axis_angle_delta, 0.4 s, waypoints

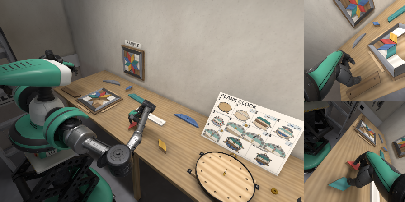R 410 -285 64, -1 0 -100, 7 100 0, 32, tips 15 14 125, 15 79 125, 7 43 74, -10 40 66, -22 39 59. L 403 415 186, 1 0 -100, -100 0 -1, 28, tips 15 -17 124, 15 -77 126, 6 -43 74, -10 -40 66, -22 -39 59. Base. Camera -97 -832 764, 64 52 -57, 64 -77 2

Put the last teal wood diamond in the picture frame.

right position: -0.2 -4.0 -0.4; rotation: 0.01 0.10 0.99 3.2; gripper: 3.2; thumb: 0.0 0.0 0.0; index: 0.0 0.0 0.0; middle: 0.0 0.0 0.0; little: 0.0 0.0 0.0
left position: 0.0 0.0 0.0; gripper: 2.9; thumb: 0.0 -0.1 0.0; middle: 0.0 0.0 0.0; ring: 0.0 0.0 0.0; little: 0.0 0.0 0.0
base: 0.0 0.0 0.0
